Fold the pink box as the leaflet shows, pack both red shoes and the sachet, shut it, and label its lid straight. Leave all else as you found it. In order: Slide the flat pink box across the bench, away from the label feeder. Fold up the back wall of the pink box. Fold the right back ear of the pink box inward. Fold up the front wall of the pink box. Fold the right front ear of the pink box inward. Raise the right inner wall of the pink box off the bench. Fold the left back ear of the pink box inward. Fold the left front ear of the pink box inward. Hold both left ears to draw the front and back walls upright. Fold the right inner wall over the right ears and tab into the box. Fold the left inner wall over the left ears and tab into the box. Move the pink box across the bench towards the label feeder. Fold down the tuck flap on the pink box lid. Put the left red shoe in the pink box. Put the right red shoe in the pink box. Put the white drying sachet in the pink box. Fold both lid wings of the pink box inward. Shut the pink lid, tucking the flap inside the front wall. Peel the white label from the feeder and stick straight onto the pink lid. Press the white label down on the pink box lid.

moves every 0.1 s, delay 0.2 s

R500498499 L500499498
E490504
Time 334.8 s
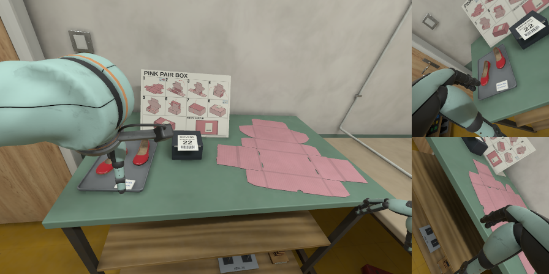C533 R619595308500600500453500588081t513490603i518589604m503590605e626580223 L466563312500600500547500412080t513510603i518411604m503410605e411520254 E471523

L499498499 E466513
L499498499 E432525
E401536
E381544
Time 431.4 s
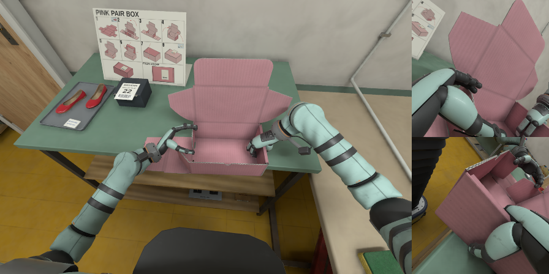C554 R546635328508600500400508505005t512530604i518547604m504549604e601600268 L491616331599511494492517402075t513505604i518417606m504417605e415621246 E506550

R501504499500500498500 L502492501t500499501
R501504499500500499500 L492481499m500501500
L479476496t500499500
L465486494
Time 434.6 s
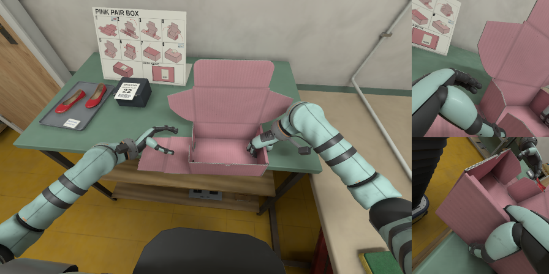C554 R547635327510600500401510505006t512531603i517548604m504549604e601600267 L474618330594534495495500400072t513503604i518419605m503418605e392605248 E506550

hold
L485506480496495498500
L470513460492490496500
L465515452492488495500
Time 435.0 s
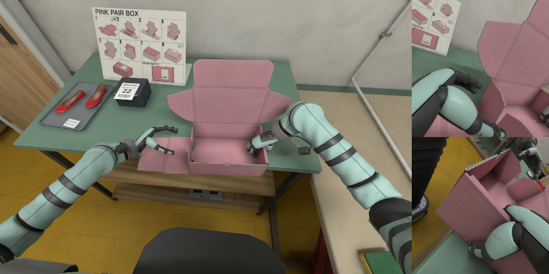C554 R547635327510600500401510505005t512531604i518548604m504549604e601600267 L474618330594534495495500400072t513503604i518419605m503418605e391606248 E506550

L466516452492488495500e495484434
L467519453492489495500e504485435
L470523457492490495500e516491438
L478535471495493497500
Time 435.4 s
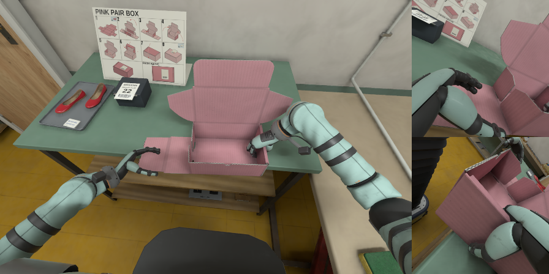C554 R547635327510600500401510505005t512531604i518548604m504549604e601600267 L460624312596528508511488401072t513503604i518419605m503418605e387600222 E506550

L488544489
L497530514
L501507532501501501500
L500486525507503502500
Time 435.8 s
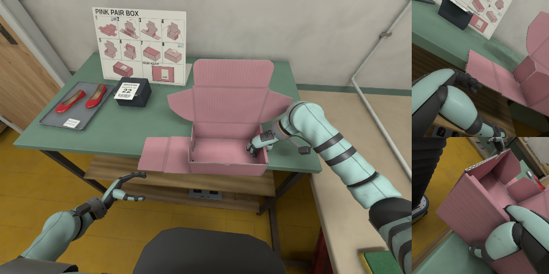C554 R547634327510600500401510505005t512531604i518548604m504549604e601600268 L450639300596524516521480404072t513503604i518419605m503418605e398602204 E506550

L500473509514505503500
L502470502520507505500
L504474503524508507500
L506477506525509508500
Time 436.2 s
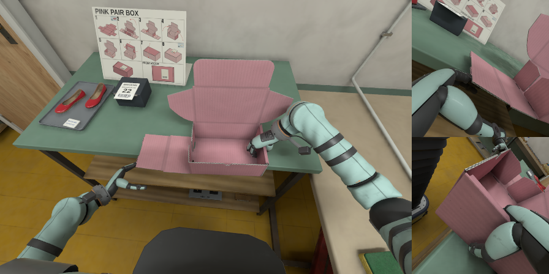C554 R547634327510600500401510505005t512531604i518548604m504549604e601600267 L450636309596524514516491402072t513503604i518419605m503418605e399607211 E506550

L508478508525510508500
L510479509524510508500
L512479510524511508500i501499500
L515480511524512508500
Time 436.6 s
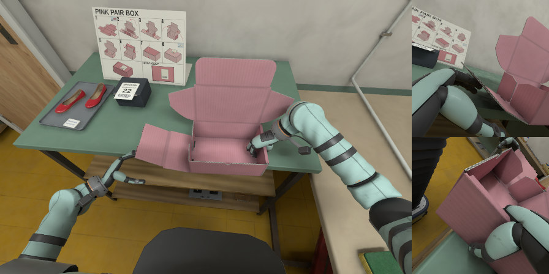C554 R547634327509600500401509505005t512531604i518548604m504549604e601600267 L452626312594531511501529404071t513503604i517419605m503418605e405612214 E506550

Rt502511497 L518480512524512507500i501498500
L522480512523512507500
L525481513522513508500
L528483513522514508500
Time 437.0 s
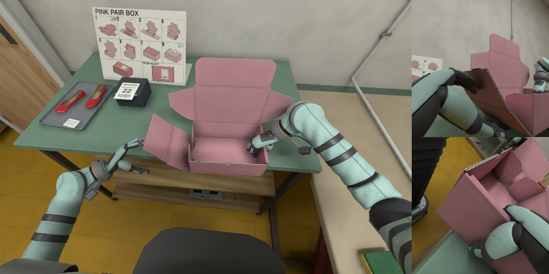C554 R547634327509600500401509505005t512531604i518548604m504549604e601600267 L459616317592540507478564427071t513503604i518419605m503418605e409618228 E506550

L530486514522514508500
L531489514522514507500
L532491512521515508500
L531492510517514513500
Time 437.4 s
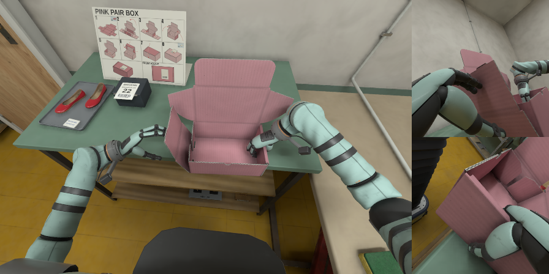C554 R547634327510600500401510505005t513531604i518548604m504549604e601600267 L470611322588547504459579455072t513503604i518418605m503418605e411619242 E506550

L528493508512511519500
L526497506509510523500i499499500
L523501506507509525500
L520505504505508526500
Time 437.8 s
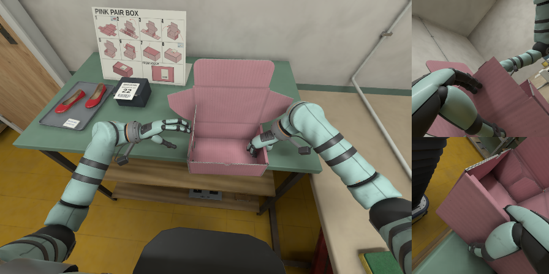C554 R546634327510600500401510505005t513531604i518548604m504549604e601600267 L483608327577563500437577487072t513503604i518418605m503418605e412616260 E506550

L516509502504507526500e500479534
L512513501502505527500i500501500
L508516500501502528500
L502517500501501528500
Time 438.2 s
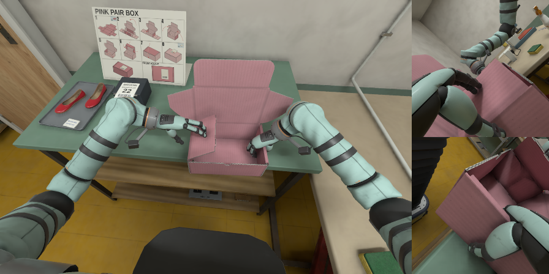C554 R547635327510599500401510505005t513531604i518548604m504549604e601600267 L491612329547588498412547503072t513503604i517417605m504419605e410607277 E506550

L497516500501500525500
L497509500501499516500
L499502500
Li500501500
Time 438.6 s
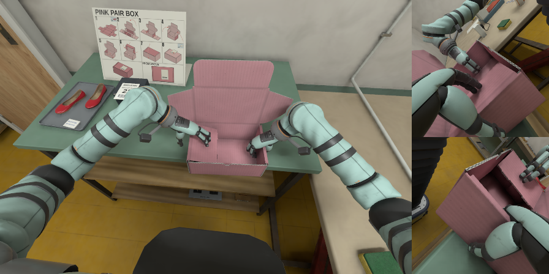C554 R546635327510599500401510505005t513531604i518548604m504549604e601600267 L491620329508600499400508505073t513503604i517418605m504417605e410598289 E506550

Lm500502500
hold
L501500500500501501500t500496500m500501500
L503503501500501504500t500495500
L504506502500500506500t500495500
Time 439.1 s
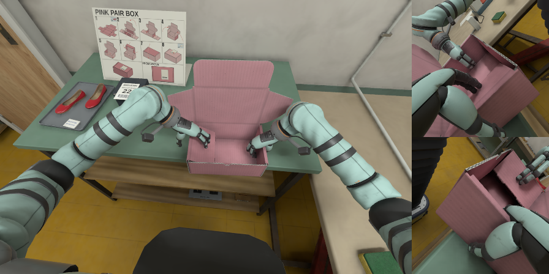C554 R546635327510599500401510505005t513531604i518548604m504549604e601600267 L490621329503600500400503505073t513503604i518418605m504417605e411596290 E506550

L504507502500500506500t500495500
L503507501500501505500t500495500
L502508500500500504500t500495500e507504500
L501508500t500496500
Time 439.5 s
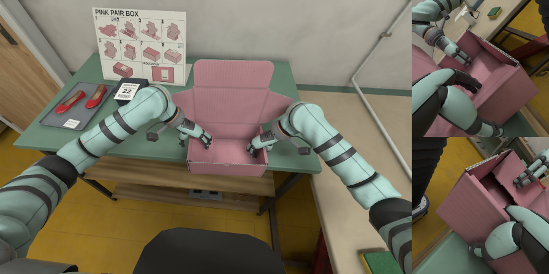C554 R546635327510599500401510505005t513531604i518548604m504549604e601600267 L491623330496600500400496506067t513497605i518418605m504418605e413595292 E506550

L500508500t500496500
L500508500t500496500
L499508500
Rt502511496m500499500 L499507500t499496500
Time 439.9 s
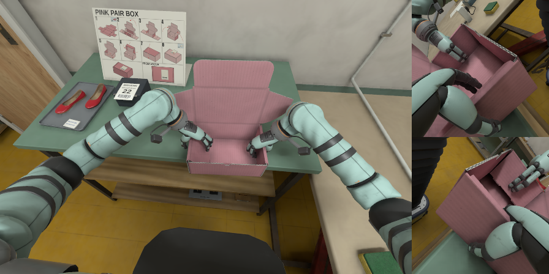C554 R546635327510599500401510505005t513531604i518548604m504549604e601600267 L492627330493600500400493506061t513492605i518418605m504418605e415597292 E506550

L499505499501500501500
L499503499500500502500t500497500
L498502500500500502500t500497500
L498502500500500502500
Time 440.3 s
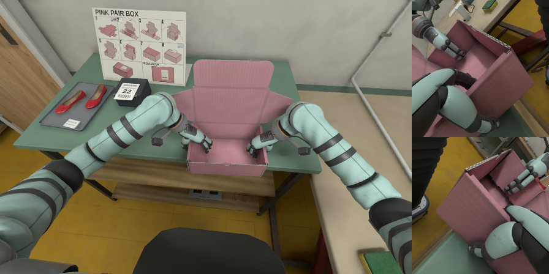C554 R546635327510599500401510505005t513531604i518548604m504549604e601600267 L491630330493600501400493506057t513488605i518418605m504418605e415598291 E506550

L499502500500500502500t500498500
L499502500t500501500i500502501m500501501
Lt500496499i500506501m500504500
L500500500500500501500
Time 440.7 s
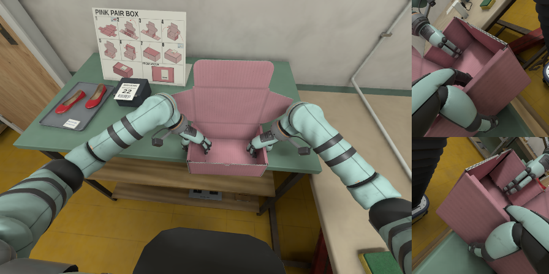C554 R546635327510599500401510505005t513531604i518548604m504549604e601600267 L490631330490600500401490506055t513485605i518418605m504418605e415598291 E506550

hold
L499499499500500498500t500497500i500504500m500502500
L498499499500500492500t500497500i500504500m500502500
L498498500499500487500t500497500i500504500m500502500
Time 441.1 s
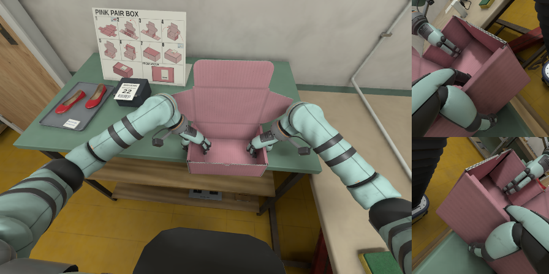C554 R546635327510599500401510505005t513531604i518548604m504549604e601600267 L490632330489599500401489506049t513482604i518421606m504421605e415598291 E506550

L497497500499500485500t500497500i500505500m500503500
L496498500500500484500
L497498500500500486500t500498499i500505500m500503500
Lt500497499i500505500m500503500
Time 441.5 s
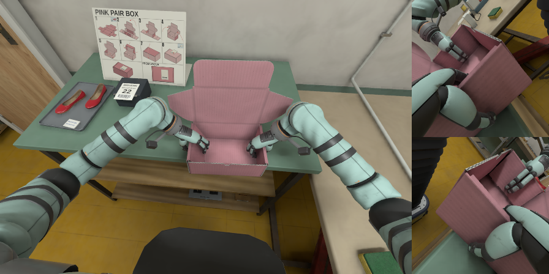C554 R546635327510599500401510505005t513531604i518548604m504549604e601600267 L490631330507600499400507506043t513479604i518424606m504423605e412602285 E506550

Lt500496499i500506500m500503500
L500499499500500500500t500496499i500506500m500503500
Lt500495499i500507500m500503500
Lt501494499i500507500m500504500
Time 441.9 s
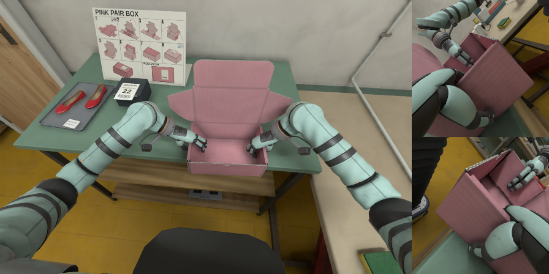C554 R546635327510599500401510505005t513531604i518548604m504550604e601600267 L490631330519598499402519506037t513476603i518426605m504425605e411604282 E506550

R500499500 Lt501493499i500507500m500504500
Lt501492498i500508499m500504499
R500500499 Lt501491497i500508499m500504499
Lt501489497i500508499m500504500
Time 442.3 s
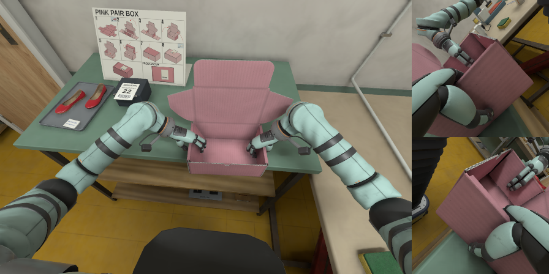C554 R546634327510599500401510505005t513531604i518549604m504550604e601600267 L489631330519598499402519506030t513473603i518430606m504429605e411605281 E506550

Lt501487496i500508499m500504500
Lt501486496i499508499m500504500
L502499499500500499500t501485495i499508499m500504499
L502500499500500495500t501484495i500509499
